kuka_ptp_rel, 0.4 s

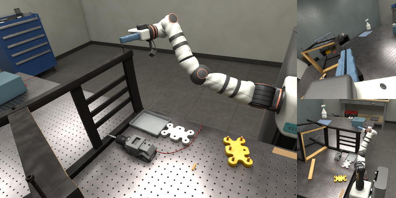R joints 129 65 52 27 -91 -31, 247 -704 379, 90 -44 1, -43 -89 -15, 3. Torso joints 509. Camera 876 -182 627, -68 -47 -56, -51 86 -10

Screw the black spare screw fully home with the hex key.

PTP_REL {A1 6.70, A2 -5.69, A3 -6.28, A4 -14.70, A5 0.46, A6 -1.35}
GRIP(0.0)
